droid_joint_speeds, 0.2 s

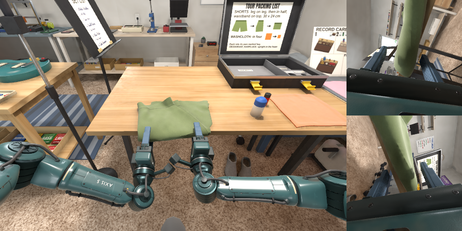R joints 52 31 -94 109 -40 -83 11, 525 -84 785, 100 0 0, 0 -1 100, 68. L joints 67 25 -120 103 -42 -98 30, 515 91 776, 98 -1 18, 18 -1 -98, 72. Torso joints 248. Base. Head 0 38. Camera 116 0 1188, 79 0 -62, 0 -100 0

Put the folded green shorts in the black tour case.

[0.03, 0.01, 0.02, 0.03, 0.04, 0.00, -0.03, 0.38, -0.29, 0.00, 0.21, -0.26, -0.53, 0.01, -0.04, 0.34, -0.011, 0.000, 0.000, 0.00, 0.00, 0.00]
